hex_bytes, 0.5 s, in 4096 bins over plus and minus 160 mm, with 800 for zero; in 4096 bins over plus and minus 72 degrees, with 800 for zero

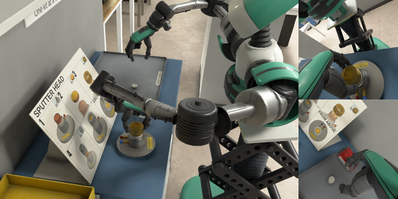R -22 623 1186, -1 100 0, -97 -1 -24, 46, tips 15 17 125, 24 77 125, 7 77 125, -10 41 66, -21 39 60. L -24 700 816, 0 100 1, -92 1 -40, 46, tips 17 -16 124, 24 -78 126, 5 -77 126, -10 -43 56, -22 -42 51. Base. Camera 1643, 2 58 81, 100 -3 0

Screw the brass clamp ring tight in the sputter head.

80080080080080080085B8008008008008008008008008008008008008008008007647876647FC7FF6445017F589F80380776E80180576E7FC80280A82E801813828800800800
